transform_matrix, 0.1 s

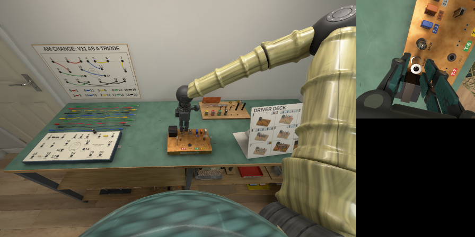R 614 -144 112, 0 -1 -100, -99 17 0, 31. Base. Camera 130 -16 679, 69 -13 -71, -19 -98 0
matrix: -0.167 -0.986 0.004 0.614 -0.986 0.167 -0.007 -0.144 0.006 -0.005 -1.000 0.112; gripper: 0.031
base: 0.000 0.000 0.000

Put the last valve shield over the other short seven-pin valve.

matrix: -0.167 -0.986 -0.004 0.626 -0.986 0.167 -0.005 -0.173 0.006 0.004 -1.000 0.139; gripper: 0.034
